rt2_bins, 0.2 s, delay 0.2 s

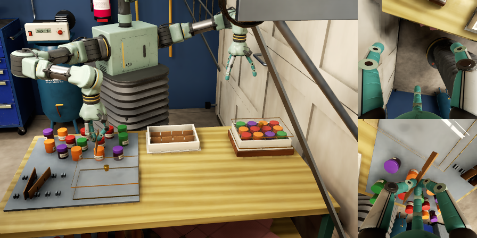R 450 -408 120, -1 -1 -100, -53 -85 1, 0, tips 0 -10 146, 5 4 146, -6 4 146. L 490 306 235, 0 0 -100, 22 -98 0, 142, tips 0 82 147, 71 -41 147, -71 -41 147. Base. Camera 1525 -884 769, -69 56 -45, 63 78 0

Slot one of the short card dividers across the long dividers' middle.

0 133 167 129 128 128 128 255 128 128 128 128 128 128 128 128 128 128 128 128 128 128 128 0 128 128 128 128 128 128 128 128 128 128 128 128
